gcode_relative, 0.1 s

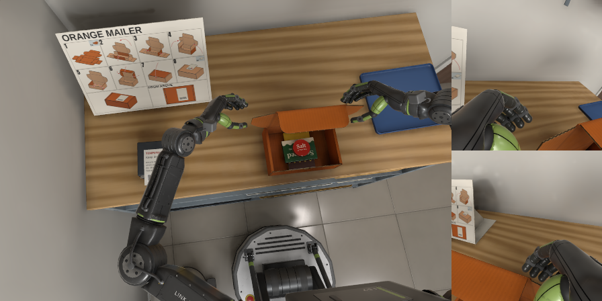R 561 -107 234, -16 65 -74, 99 11 -12, 49, tips 14 14 124, 21 78 125, 4 78 125, -13 78 121, -27 80 109. L 587 189 204, -7 -81 -58, -100 9 -2, 43, tips 14 -18 125, 21 -76 126, 4 -76 125, -13 -77 121, -28 -79 109. Base. Camera 284 280 1026, 24 -4 -97, -11 -99 1

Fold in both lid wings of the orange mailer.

T1 G91 G1 X3.2 Y-13.5 Z-5.3 A2.4 B-1.3 C0.0 S38.8
T1 M100 (thumb) 1.2 6.3 0.0
T1 M100 (index) 0.0 -3.8 0.0
T1 M100 (middle) -0.1 -2.8 0.1
T2 G91 G1 X-0.2 Y0.4 Z0.3 A0.0 B0.0 C0.0 S43.5
